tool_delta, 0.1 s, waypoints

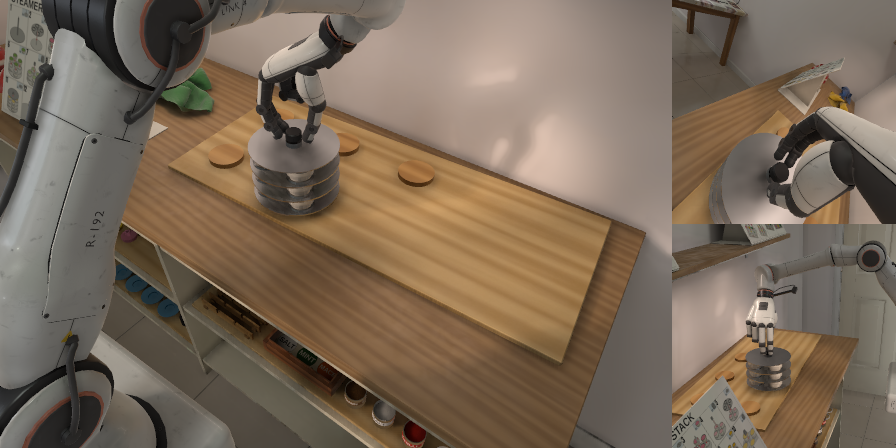R -76 497 757, 0 100 0, -92 0 40, 36, tips 21 38 177, 34 95 178, 9 95 178, -14 57 94, -30 55 85. Base. Camera 1514, 1 70 71, 100 -1 0

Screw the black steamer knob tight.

R499500501499499503490t500506500i500496500m500495500r500500499l500500500 B500500500
